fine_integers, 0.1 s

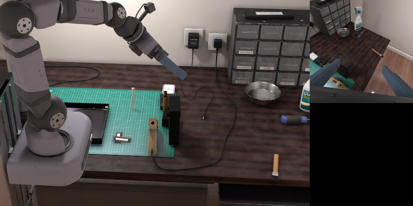R 398 257 394, 61 31 -73, 44 -90 -1, 128. Camera 418 -1163 1175, -4 84 -55, 100 6 1
39838,25714,39430,-26963,-6210,-10709,12800

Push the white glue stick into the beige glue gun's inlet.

39722,25963,39235,-26946,-5979,-10540,12800
